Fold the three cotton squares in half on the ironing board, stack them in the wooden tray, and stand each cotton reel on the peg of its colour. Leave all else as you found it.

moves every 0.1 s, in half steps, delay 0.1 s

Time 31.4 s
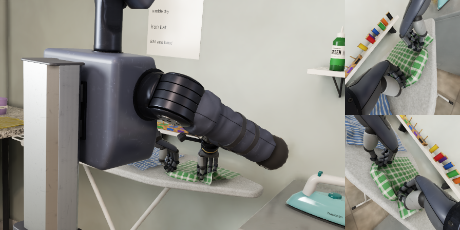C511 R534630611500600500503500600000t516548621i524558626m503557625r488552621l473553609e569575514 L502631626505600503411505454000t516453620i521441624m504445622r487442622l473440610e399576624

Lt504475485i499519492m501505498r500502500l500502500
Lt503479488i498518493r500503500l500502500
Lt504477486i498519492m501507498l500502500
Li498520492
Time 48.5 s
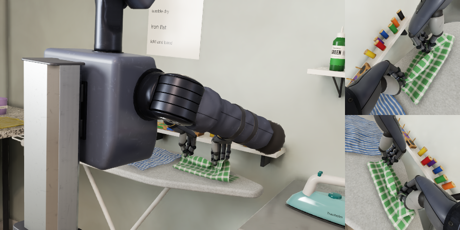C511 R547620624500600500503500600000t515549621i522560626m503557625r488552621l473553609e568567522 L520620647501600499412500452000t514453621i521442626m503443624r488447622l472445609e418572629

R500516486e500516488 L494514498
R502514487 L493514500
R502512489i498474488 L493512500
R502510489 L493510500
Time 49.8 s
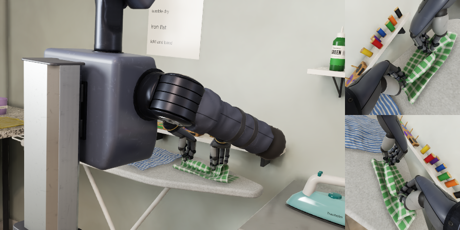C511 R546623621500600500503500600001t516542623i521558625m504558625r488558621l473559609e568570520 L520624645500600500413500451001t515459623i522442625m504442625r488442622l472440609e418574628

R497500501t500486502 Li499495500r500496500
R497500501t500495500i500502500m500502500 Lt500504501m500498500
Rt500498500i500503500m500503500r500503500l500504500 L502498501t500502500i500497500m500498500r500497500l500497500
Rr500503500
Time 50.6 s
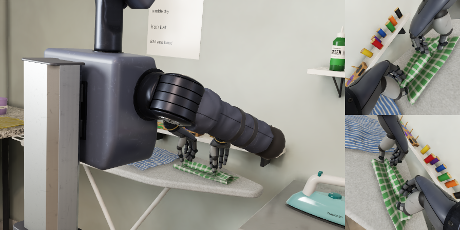C511 R545623622500600500503500600024t515527624i521566625m504566625r488567621l473569609e568570520 L520623646500600500413500451024t515472625i521434625m504434625r487433622l472432609e418574628

R502496501500502500500t500496500i500503500m500504500r500503500l500503500 L502498501r500497500
R501496503t500496500i500504500m500504500r500504500l500504500 L501498503t500504500i500496500m500496500r500496500l500496500
R501498503t500496500m500503500 L502496504m500497500l500497500
R502498504500502500500t500496500i500504500m500504500r500504500l500504500 Lt500505500i500496500m500495500r500495500l500496500
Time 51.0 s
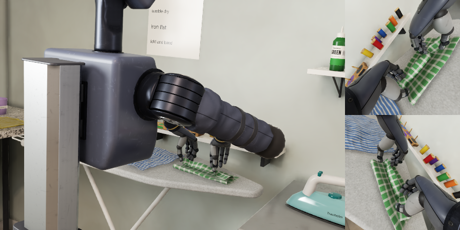C511 R546622622500600500504500600034t515522624i521571625m504571625r488572621l473574609e567570521 L520623646500600500413500451033t515477625i521429625m504429625r487428622l472426609e418574628

R502496504t500496500i500503500r500503500l500504500 L503498502t500503500m500497500r500497500
R502496504t500496500i500504500m500504500r500504500l500505500 L502498504t500505500i500495500m500495500r500495500l500495500
R502498504500502500500t500497500i500503500m500503500r500503500 L502496504i500497500m500497500r500497500l500497500
R502498504t500495500i500505500m500505500r500504500l500504500 L502496504t500505500i500495500m500495500r500495500l500495500
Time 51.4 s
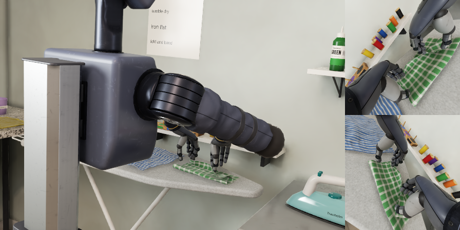C511 R546622623500600500505500600042t515518624i521575625m504575625r488576621l472579609e567569521 L521622647500600500413500451042t515481625i521425625m504424625r487424622l472422609e419574628

R504496505500502500500i500503500m500503500 L502496504i500497500m500497500r500497500l500497500
R504496505t500495500i500505500m500505500r500505500l500504500 L502496504t500505500i500495500m500496500r500496500l500495500
R505496503500502500500i500503500m500503500 L504496505t500503500i500497500l500497500
R505496503t500495500i500505500m500505500r500505500l500504500 L504496505t500505500i500495500m500495500r500495500l500496500
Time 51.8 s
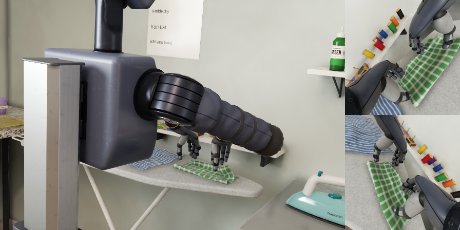C511 R547621624500600500507500600053t515513624i521581625m504581625r488582621l472584609e567569522 L522622648500600500413500451053t515487625i521419625m504419625r487419622l472416609e420573628

R504496505500502500500m500503500l500503500 L503496507
R502498504500502500500
L500498500
hold
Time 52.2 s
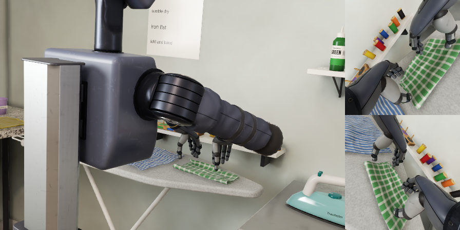C511 R548621625500600500508500600060t515509624i521584625m504584625r488585621l472587609e567569523 L522621649500600500413500451060t515490625i521416625m504415625r487415622l472414609e420573628

hold
R501480496 L498482496
R499462490 L497462493
R503452485 L498450489e498476511
R502450482 L498446484
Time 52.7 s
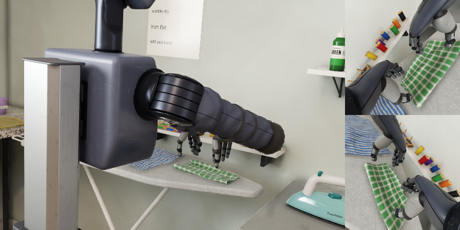C511 R548617624500600500508500600060t515509624i521584625m504584625r488585621l472587609e568567522 L522617648501600500413500451060t515490625i521416625m504415625r487415622l472414609e420571629

R503450478 L498448482
R503456473t500501500 L496454481m500501500
R504464469 L496464476
R504470464500502500500i500499500r500499500l500499500 L497470472t500499500i500501500r500501500
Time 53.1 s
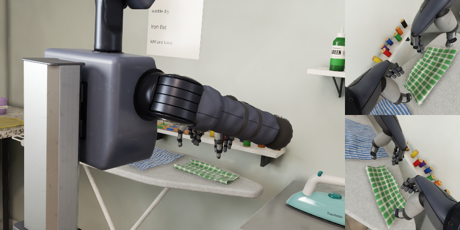C511 R548606619500600500508500600060t515509624i521584625m504584625r488585621l472587609e572562519 L521606644501600500413500451060t515490625i521416625m504416625r487415622l472414609e419567631

R507474459 L497474467t500499500
R509474453500504500500t500501500 L500474464500498500500l500501500
R509474449500504500500m500499500 L501474458
R511476443500506500500r500499500 L500474452r500501500
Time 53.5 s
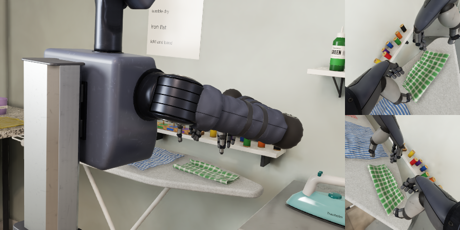C511 R550599609500600500511499599058t515510624i521584625m504584625r488584621l472586609e578559509 L521599636501600500413501451059t515490625i521416625m504416625r487416622l472414610e420565631

R514476438500506500500i500499500 L499476450500498500500t500495500i500503500m500502500
R515476433500508500500l500499500 L502478446t501500500i500501500m500501500r500501500l500501500
R516478427502510501500t500505500i500497500m500499500 L502480442501498498500t500495500i500503500m500502500
R519482424500510500500t500501500i500499500r500499500 L502482439t500501500i501500500m500501500r500501500
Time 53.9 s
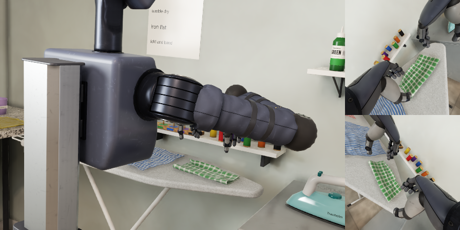C511 R552595597501600501515499599057t515511624i521583625m504583625r488583621l472585609e581557499 L521595626501600500414501450055t515488625i521418625m504417625r487417622l472415610e422565631

R521484420500510500500t500505500i500497500m500498500 L504482436500498500500i500499500e526494500
R521486416500512500500t500499500i500500501m500499500l500499500 L503484433500496500500t500501500i500499500r500501500
R522488414500512500500i500501500 L504488431501496498500
R521490413502512501500t500498500i500501500m500499500r500499500 L505490429501498498500t500499500i500501500r500501500l500501500
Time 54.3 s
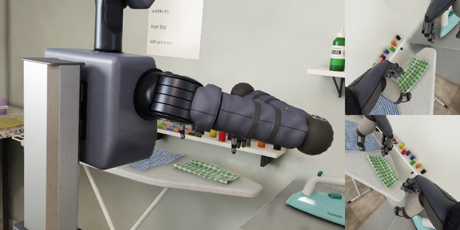C511 R557591579501600502524498597052t515514625i521581626m504582625r488582621l472584609e584555482 L521591613502600501415502448055t515488625i521418625m504418625r487417622l472416610e428565631

R523490413502514501500 L505490429501498498500
R523492413500514500500t500501500i500499500 L504492431500496500500
R521494416500514500500t501500500 L506494432500496500500m500501500
R522496419501512498500t500501500 L506496435501498498500t500499500
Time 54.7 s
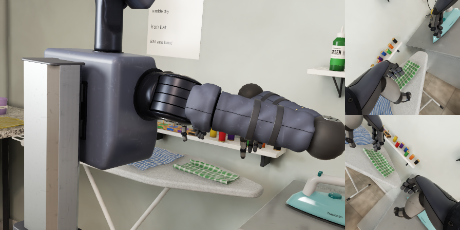C511 R562589560501600504533496594053t515513624i521581626m504581625r488582621l472584609e583551460 L522589597503600502416504446054t515487625i521419625m504418625r487418622l472417610e437566629

R520498425501512498500 L504498438501498498500i500501500
R518498428500512500500 L504498443
R517498437500510500500 L504498450500498500500e544496483
R515500448500508500500 L503500459e539482487
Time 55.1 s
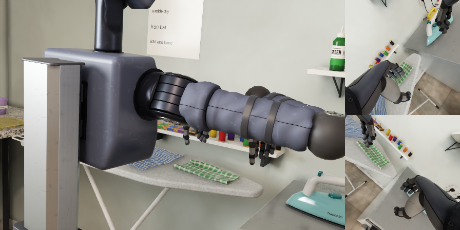C511 R566588543502600505542495590052t515513624i521581626m504581625r488582621l472584609e576545440 L523588584504600502417505444053t515487625i521419625m504419626r487418622l472417610e448568624

R508500469 L502500475500498500500e522486495
hold
L499500502500500500500
hold
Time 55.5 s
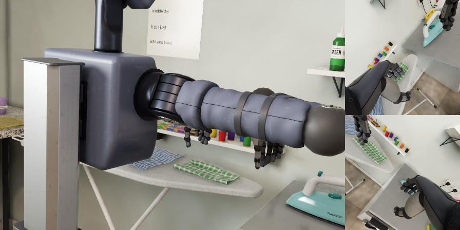C511 R568588535503600505545495589052t515513624i521581626m504581625r488582621l472584609e571541432 L524588577504600503418505443052t515487625i521420625m504419626r487418622l472417610e454566623

hold
hold
B500500502
B500500506
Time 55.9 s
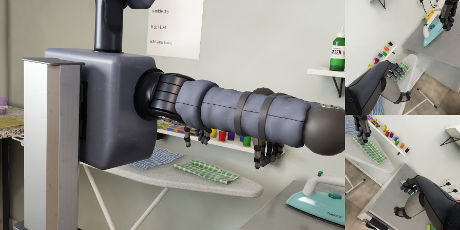C511 R568588536502600505545495589052t515513624i521581626m504581625r488582621l472584609e571541432 L524588578504600503418505443052t515486625i521420625m504419626r487418622l472417610e453566623

B500500514
B500500522
B500500529
L499500502 B500500535
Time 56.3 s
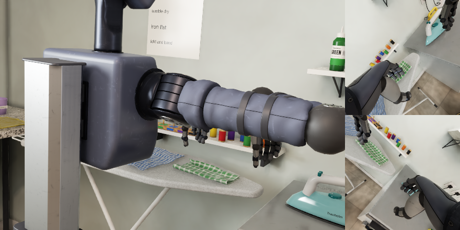C511 R567588542502600505541495591052t515513624i521581626m504581625r488582621l472584609e575541440 L520588581504600503421505439052t515486625i521420625m504419626r487418622l472417610e446566623

R499500502 L499500502 B500500541
B500500547
B500500553
R499498502 L497500501 B500500558
